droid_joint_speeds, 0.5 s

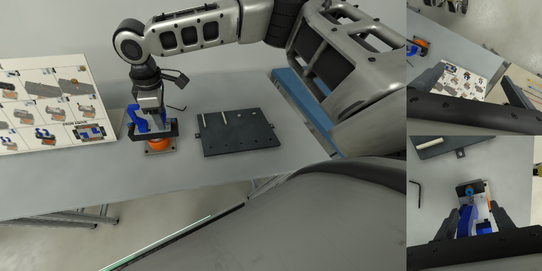R joints 98 18 -100 94 97 -82 0, 430 -23 142, 0 0 -100, -97 26 0, 60. L joints 2 142 16 78 141 -111 5, 325 393 495, 0 0 -100, 0 100 0, 110. Torso joints 455. Base. Head -23 54. Camera 107 -28 458, 54 -23 -81, -39 -92 0

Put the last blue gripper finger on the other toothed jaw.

[0.15, 0.01, 0.07, -0.02, 0.15, -0.11, -0.03, 0.45, 0.00, 0.00, 0.00, 0.01, 0.00, 0.01, 0.00, 0.00, 0.002, 0.000, 0.000, 0.000, 0.00, 0.00]
